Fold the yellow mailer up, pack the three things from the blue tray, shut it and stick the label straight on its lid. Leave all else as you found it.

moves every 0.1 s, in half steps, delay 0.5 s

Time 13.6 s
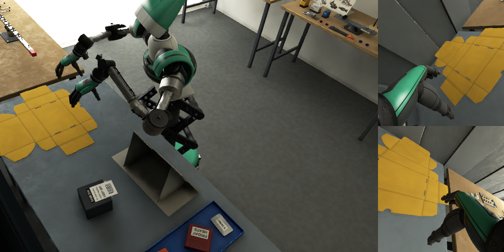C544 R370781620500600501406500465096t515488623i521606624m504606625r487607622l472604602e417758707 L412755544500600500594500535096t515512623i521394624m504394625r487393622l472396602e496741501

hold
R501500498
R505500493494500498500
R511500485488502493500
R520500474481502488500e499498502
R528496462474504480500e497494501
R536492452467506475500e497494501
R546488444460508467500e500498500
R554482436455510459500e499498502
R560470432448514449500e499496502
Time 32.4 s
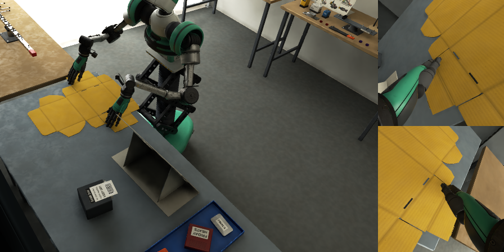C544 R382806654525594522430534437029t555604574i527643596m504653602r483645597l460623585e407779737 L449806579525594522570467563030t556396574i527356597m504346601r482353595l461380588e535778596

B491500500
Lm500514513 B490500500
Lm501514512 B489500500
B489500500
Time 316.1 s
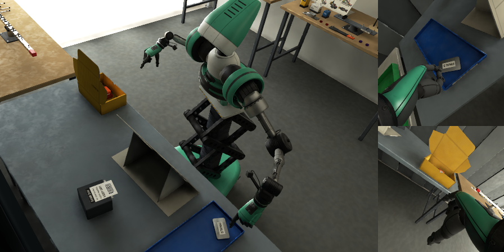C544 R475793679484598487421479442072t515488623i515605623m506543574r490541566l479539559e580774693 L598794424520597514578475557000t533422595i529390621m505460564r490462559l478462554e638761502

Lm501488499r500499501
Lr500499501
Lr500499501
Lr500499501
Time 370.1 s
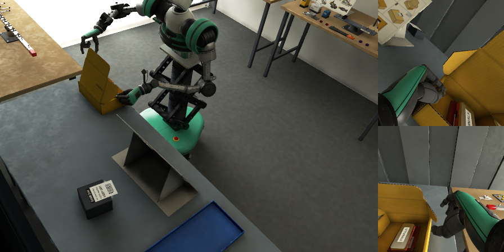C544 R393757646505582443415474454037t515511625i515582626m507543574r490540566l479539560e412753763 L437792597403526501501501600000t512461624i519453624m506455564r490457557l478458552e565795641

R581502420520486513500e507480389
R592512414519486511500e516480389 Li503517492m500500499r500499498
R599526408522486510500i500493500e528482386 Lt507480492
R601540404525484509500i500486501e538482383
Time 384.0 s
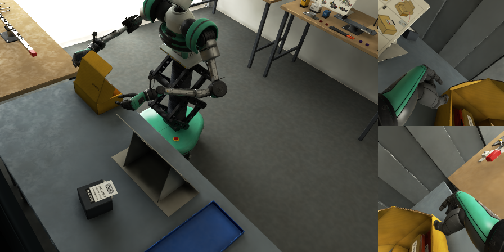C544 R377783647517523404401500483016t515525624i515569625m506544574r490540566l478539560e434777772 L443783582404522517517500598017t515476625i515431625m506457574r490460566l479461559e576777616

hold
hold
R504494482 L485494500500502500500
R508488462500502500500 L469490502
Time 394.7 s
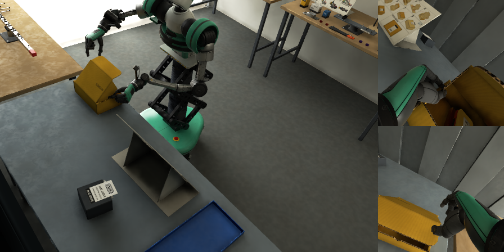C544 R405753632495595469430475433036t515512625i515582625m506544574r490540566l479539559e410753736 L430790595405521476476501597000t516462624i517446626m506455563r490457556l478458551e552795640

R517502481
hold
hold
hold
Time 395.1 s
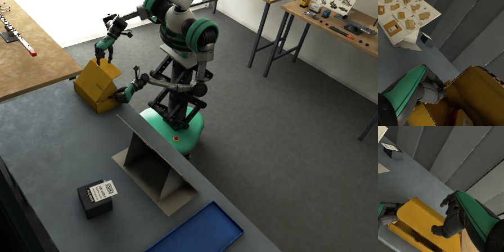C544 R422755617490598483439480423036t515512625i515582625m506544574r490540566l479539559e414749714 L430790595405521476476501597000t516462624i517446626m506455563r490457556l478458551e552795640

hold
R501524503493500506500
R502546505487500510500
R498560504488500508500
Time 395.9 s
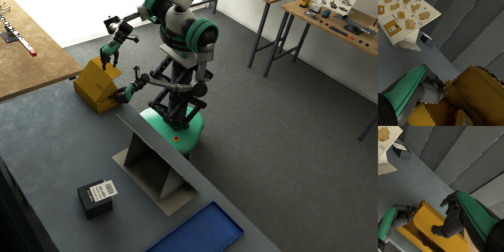C544 R426756613488598484441480422036t515512625i515582625m506544574r490540566l479539559e415749712 L430790595405521476476501597000t516462624i518446626m506455563r490457556l478458551e552795640

R454534486528500480500t498501500
R450526489532500477500t496501499
R451528492529500478500t495504499m500500502
R465516496520500485500t496507500i500495500
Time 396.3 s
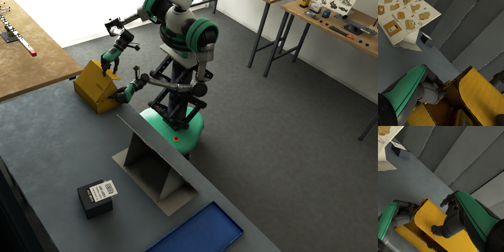C544 R425767613485597480442475422036t516511625i515582625m506544574r490540566l479539559e416755716 L430790595405521476476501597000t515462624i517446626m506455563r490457556l478458551e552795639

Rt497512500i500492500m500500498r500501498l500501499
Rm500500497l500501498
Rm500500497r500500497
Rt497509500m500500498r500500498l501500498
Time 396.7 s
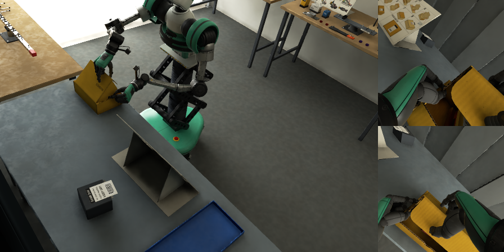C544 R418773611499600498440498420041t519507624i515582625m506544574r490540566l479539559e417752711 L430790595405520476476502597000t515462624i517446626m506455563r490457556l478458551e552795639

R493506501m500500498
Rr500501499
Rl500500499
Rm500500499r500500499
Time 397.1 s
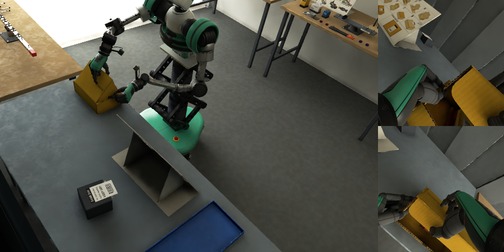C544 R415774610505600506440508420040t519508624i515581625m506544572r490541564l478540558e418750708 L430790595405521476476501597000t516462624i517446626m506455563r490457556l478458551e552795639

Rr500500499 L496516505t504486496i502517494
Rm500500498r500500498l500501499 L498506504501502498500t501497499i500504499
L500500500500500500500t500501500i500499500
Rl500501499 L500500500t501501500i501498500
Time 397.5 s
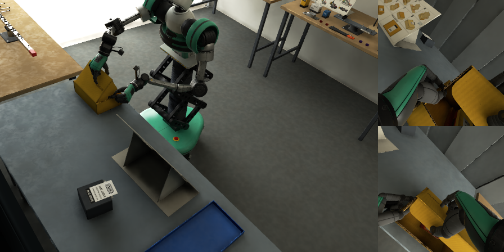C544 R414774610505600506440507420038t518509625i515581625m506544570r490541562l479540556e418750708 L430790595405521476476501597000t516462624i517446626m506455563r490457556l478458551e552795639

Rt499508500m500500499r500501499l500500499 L503500503t501501499i500497500
Rt499507500i500496500m500501498r499501498l500500499 L515498515t501501499i500496500
Rt499505500i500497500 L533496523t500505499i498486500m500501503r500501502l500501501
Rt499504500i500499500m500500501r499500500 L561494524t500512500i498479499m500500506r500503503l501502505e564494504
Rt500503500r500499502l501500501 L578494510t499509500i498484498m500501504r500501505l500501503e582486497
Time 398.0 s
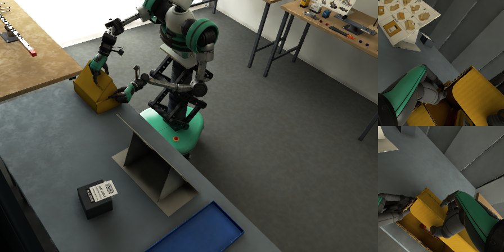C544 R414774610505600506440507420038t518509625i515580625m506544568r490541560l478540555e418750708 L430790595405520476476502597000t515464625i516446626m506455563r490457556l478458551e552796640

Rm500499503l501499502 L576496481t499504501i499497499m500500507r500501503l501501505e579480484
Rt499507500i500496500 L560496452t500498501r500500502l501501504
Rt499510500i500494500m500501500l501500500 L538494432t500498500m500500505r500500502
R499510502499500502500m500500499 L525494422i500502500r500500502l500500502
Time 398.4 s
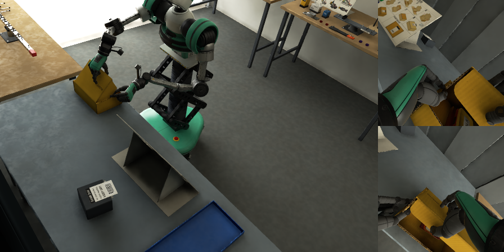C544 R414774610505600506440507420038t517509625i515580625m506545566r490542558l478541554e418750708 L435789598405521476476501597006t516469624i516439627m506456565r490458557l478459552e560796641

R505518509492500509500m500500499l500500499e491510525 L519492417r500500502e515476456
R511528514486500518500t500508499 L515494426i500501500r500500502l500500501
R513532516481502522500r500501499l500500499 L508496456r500500502
R513536516480502522500t500505500i500496500m500500499r500501498 Lr500500502
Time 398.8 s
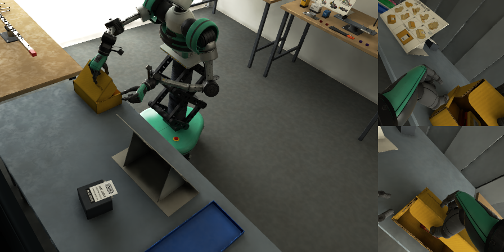C544 R414774610505600506440508420039t518508625i515581625m506543569r490541560l479540555e418750708 L448788595405521476476501597017t515475625i515430626m506457572r490459561l479460557e571792638

R511538516480500522500t501503500i500498500
R510538513480500522500t500502500i500499500r500500501
R509538510480502522500m500500501l501500501
R507534509482502521500t499502500i500499500m500500502r500499502l501500502
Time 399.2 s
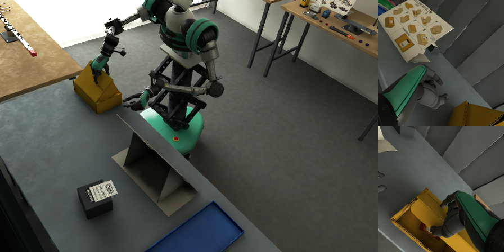C544 R415776611498600500440498420036t517510625i515579625m506544568r490541560l478540555e417752712 L453787579405520477476501597015t515474624i515432626m506457574r490459564l478460559e575788631

R502524505i499500500m500500503r500499502
R497514501497500503500i500499500m500500503r500499502l500500502
Rt500509500i500494500m500500501r500500501l500500501
Rt500510500i501493500m500500499r500501499l500500499
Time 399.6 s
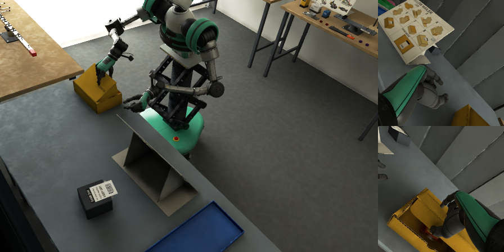C544 R417783613480596482443474422038t517509625i515580625m506544567r490542560l478540554e416760722 L453787577405521476476502597015t515474624i515432626m506457574r490459565l478461559e575787630

hold
hold
L498502499
Rm500500499r500500499
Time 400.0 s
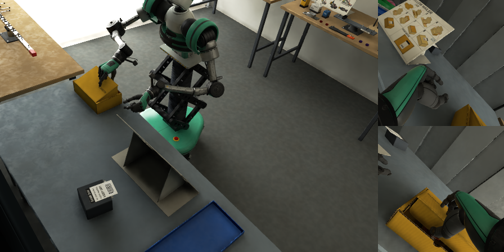C544 R418786614473593476445464425040t517507625i514581625m506544570r490541562l479540556e417762725 L453787577405521476476502597015t515474624i515432626m506457574r490459565l478461559e575787630

Rt501507500l500500499
Rm500500498r500500498 L498500499
Rt501506500m500501498l500501498
Rt500505500i500496500
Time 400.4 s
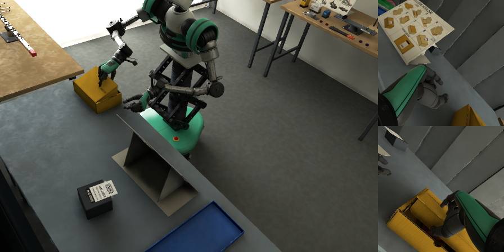C544 R418786614473593475445464425037t517510625i515580625m506544569r490541561l478540555e417762725 L453787577405521476476501597015t515474624i515432626m506457574r490459565l478461559e575787630

R499502502505500493500t500502500i500498500m500500501l501500500
R502500505508498486500t500499500i500501500r500500501l500499501
R501498507511496481500
R503496508512496477500t499500500i501500500
R505500509517498477500t499501500i500499500
R508508512522500479500t499499500i500499500e496484483
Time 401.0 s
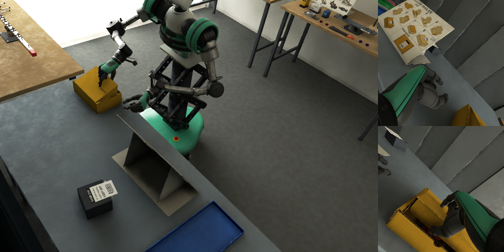C544 R418786614473593475445464425038t517510625i515580625m506544566r490541559l478541553e417762725 L453787577405521476476502597015t515474624i515432626m506457574r490459565l478461559e575788630

R510516511526500481500t499492500i501505501m500499503r500500502l501500502
R509516508528500482500t499493500i501505501m500499505r500500503l501499503
R507518505524500484500t498496500i501504501m500500505r500501503
R504522502518498488500i501501500r500500502l501499502
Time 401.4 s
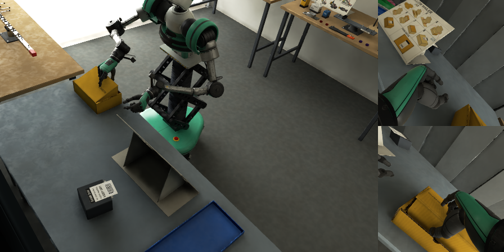C544 R419785615484597480443475422045t518505625i514587625m506544568r490541560l478540554e416761725 L453787577405521476476501597015t515474624i515432626m506457574r490459565l478461559e575788630

R502520501510498491500r500500502l500500502
Ri502497500m500500501
Ri502496501r500500502
Ri502495501r500499501l500500501
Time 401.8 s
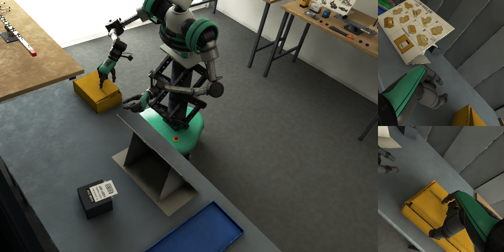C544 R421787618498600496441496420055t517499625i514595625m506543571r490541562l479539556e416758721 L453787577405521476476501597015t515474624i515432626m506457574r490459565l478461559e575788630

R501510498i502494501
Ri502493501r500499501
Rt500499499 L498500499t500501500i500499500
R502494501t500505500i501490501 L484484497493508497500t500507500i500494500
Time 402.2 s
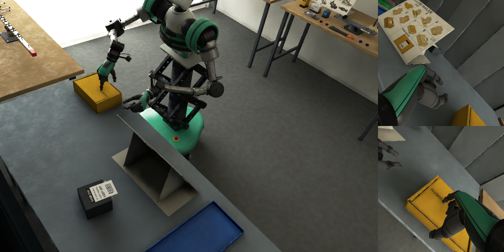C544 R422789619503600504441505419057t515499625i514599625m506544574r490541564l479539558e417758719 L453787577405521476476502597015t515474624i515432626m506457574r490459565l478461559e575788630

R502470501t500510500i501485501 L465460496483518493500t500509500i500492500
R500450500t500512500i500485501 L453444493475524491500t500507500
R498440504t500510500i500488500 L450440494474526491500e479466438
R499446517500498500500t500510500i500488500 L450440494475526491500e478460436
R498452530500494500500t500510500i500488500 L449438493476526490500
R497466542499490502500t500509500i500495500 L449440493474526489500
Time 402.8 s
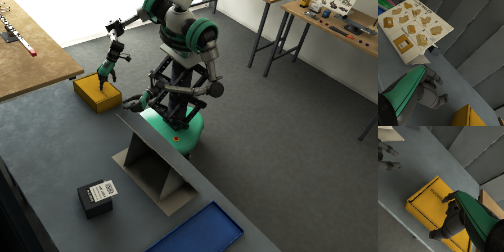C544 R422788619504600504441505419051t515501625i515591625m506543574r490540566l478539559e416757718 L451785577405521479480505598020t515478624i515429626m506457574r490459565l478461559e573786627

R497476551499488502500t500509500i500495500 L449438493474526491500
R499484558497488501500t501504499i501492498r500500499 L449440493475526491500
R499486558498486499500t500500499i500499500r499500500e483494560 L449438493475526491500
R497486557500486500500t500501500i500499500 L449438493475526491500
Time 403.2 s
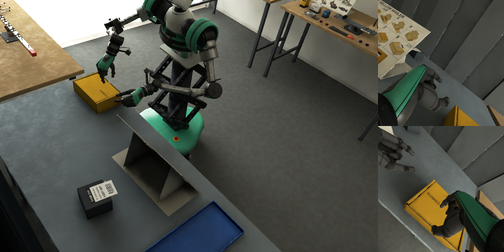C544 R422778620504600504442506419032t515513625i515576626m506543574r490540566l478539559e415754718 L441775577403524491496521598027t515483624i515424626m506457574r490459565l478461559e570781617

R497486557499488502500t501515497i501487497m500500498r500500499l501500499 L449438491474526489500
R499486556497488501500t500502500i499500500m500500501r501500500l501500500 L449438493474526489500
R497486557497486501500t499499501m500500501 L449436491475526491500
R497486557500486500500i499508502r500500501l500500501 L449436493475526491500
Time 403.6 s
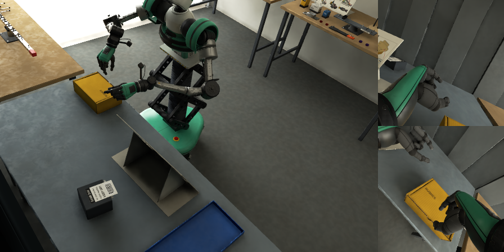C544 R421773630502600503448504415016t515524624i516567625m506543574r490540566l478539559e412754727 L430763576405530503515538591027t515483624i515424626m506457574r490459565l478461559e563772606

R497486557500488500500t500498501 L449436493475526491500
R499486556498488499500 L449434493475526491500
R499488556497486501500 L449434493475524491500
R499486558499486502500 L447434492475524491500
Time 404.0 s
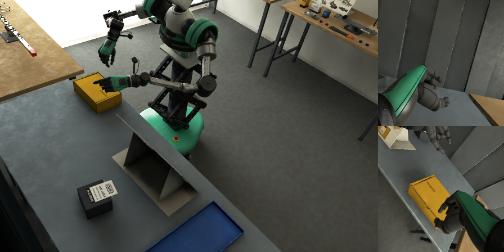C544 R421770641501600502456502410005t516532623i516560624m507543573r490540565l479539559e409752739 L419751576409538515535552578027t515483624i515424626m506457574r490459565l478461559e556758596

R497486557500488500500 L449436493475524491500
R498490540498492499500 L463450495482518492500
R498496519 L484476497
hold
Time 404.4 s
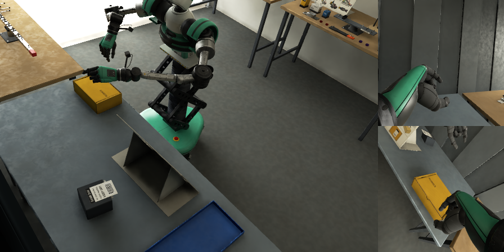C544 R420767653500600501464501407014t515526625i515567626m507543575r490540566l479539560e409750753 L408739575415547524552562560027t515483624i515424626m506457574r490459565l478461559e546736589

hold
hold
L501498503498500499500
hold
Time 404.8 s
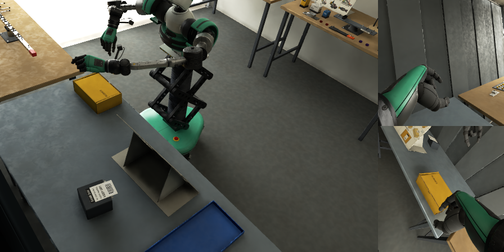C544 R420765664499600499472499404014t515526625i515567626m507543574r490540566l479539560e411746766 L398727575423556529563567540027t515483624i515424626m506457574r490459565l478461559e532713592

R503498503
R503498503
hold
hold
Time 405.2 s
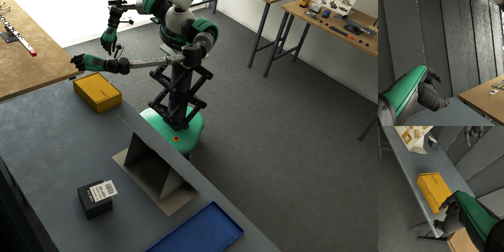C544 R420765664500600499472499404014t515526625i515567626m507543575r490540566l479539560e411746767 L398727574423557529564566539027t515483624i515424626m506457574r490459565l478461559e531712592

hold
B500502500
B500506499
B501511497
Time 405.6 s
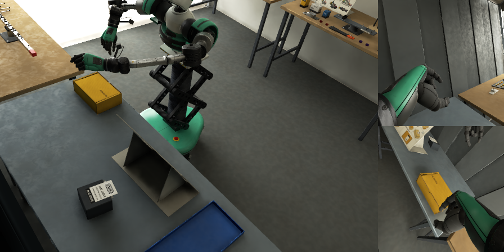C544 R420764665500600499472499404014t515526625i515567626m507543575r490540566l479539560e411745767 L398726574423558529564566538027t515483624i515424626m506457574r490459565l478461559e531711592

B502517496
L502500496 B503522495
B503528494
B503533492
B503538491
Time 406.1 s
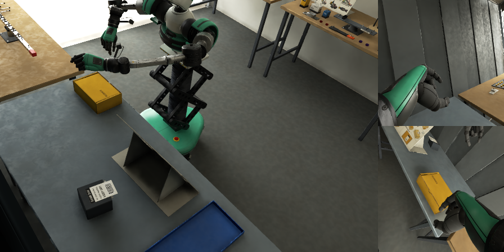C544 R420765664500600499472499404014t515526625i515567626m507543575r490540566l479539560e412745767 L398726574424558529564566538027t515483624i515424626m506457574r490459565l478461559e532711592

B504543490
B505548489
B506552488
B506555487
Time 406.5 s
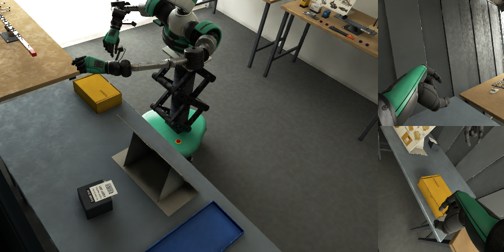C544 R425765659500600499471499404014t515526625i515567626m507543575r490540566l479539560e417745761 L401726569424558530565566537027t515483624i515424626m506457574r490459565l478461559e535711585

B506559486
B507563485
B507566485
B507568484
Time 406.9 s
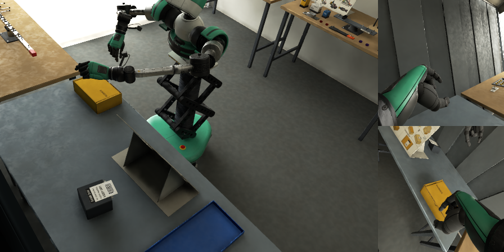C544 R434764648500600499468499405014t515526625i515567626m507543575r490540566l479539560e429745750 L408726559425558532566566535027t515483624i515424626m506457574r490459565l478461559e542711570

B508571484
B508573483
B508574483
B508575483
